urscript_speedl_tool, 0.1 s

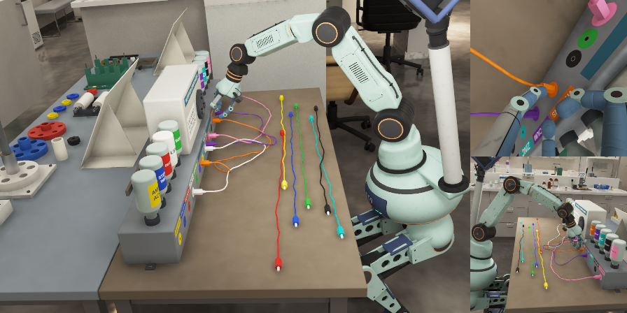R -125 693 1665, -45 89 4, -89 -45 7, 17, tips 0 -11 152, 17 9 108, -16 9 109. Base. Camera 767, -4 47 88, 100 9 0

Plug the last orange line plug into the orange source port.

speedl(in_tool([0.001, -0.017, 0.003, 0.00, 0.00, 0.00]), a=5)
rq_move(213)
set_thumb([0.000, 0.011, -0.010])
set_index([0.000, 0.000, 0.000])
set_middle([0.000, 0.000, 0.000])
set_base([0.000, 0.000, 0.00])
